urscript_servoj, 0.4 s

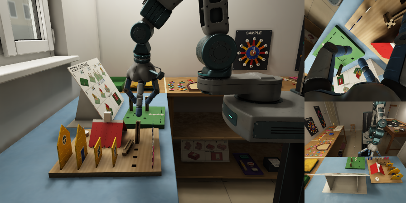R joints -8 4 -1 141 16 35 -8, 484 -38 143, 7 -22 -97, 100 5 6, 28, tips 0 -24 157, 124 0 138, 0 23 157, -124 0 139. Torso joints 580. Base. Camera 376 774 382, 8 -95 -29, -100 -8 -1
servoj([-0.1410, 0.0758, -0.0109, 2.4647, 0.2747, 0.6151, -0.1483])
rq_move(210)
set_thumb([0.000, -0.024, 0.157])
set_index([0.124, 0.000, 0.138])
set_middle([0.000, 0.023, 0.157])
set_ring([-0.124, 0.000, 0.139])
set_torso([0.580])
set_base([0.000, 0.000, 0.0000])

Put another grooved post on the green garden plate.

servoj([-0.2825, 0.0596, 0.0615, 2.4471, 0.1972, 0.5900, 0.0523])
set_middle([0.000, 0.024, 0.157])
set_ring([-0.123, 0.000, 0.139])
set_base([0.000, 0.000, 0.0001])
